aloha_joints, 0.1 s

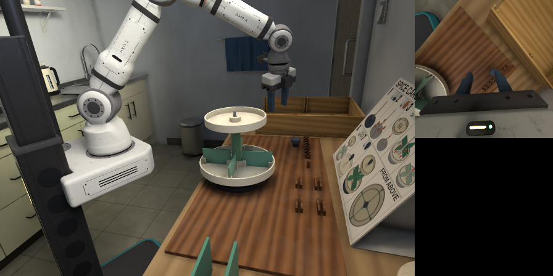R joints 41 32 90 15 56 50, 534 -356 173, 17 12 -98, 97 -18 15, 50. Torso joints 469. Base. Camera -226 -860 428, 60 71 -38, 74 -67 -8
[0.722, 0.566, 1.566, 0.254, 0.975, 0.879, 0.46, 0.469, 0.000, 0.000, 0.000]

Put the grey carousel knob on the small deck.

[0.692, 0.663, 1.457, 0.174, 0.996, 0.788, 0.46, 0.469, 0.000, 0.000, 0.000]
